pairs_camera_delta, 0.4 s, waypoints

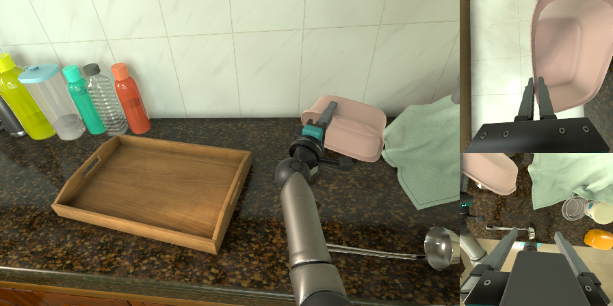R 427 -96 489, 10 75 66, 99 2 -17, 80. L 246 -106 716, 53 -66 53, 14 69 71, 7. Camera 609, -10 -75 -66

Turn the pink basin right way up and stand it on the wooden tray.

R: position x=+0 y=+0 z=+0 | L: position x=-31 y=-11 z=-27 rotation rx=+9.4 ry=-11.5 rz=+14.8 grip=-1
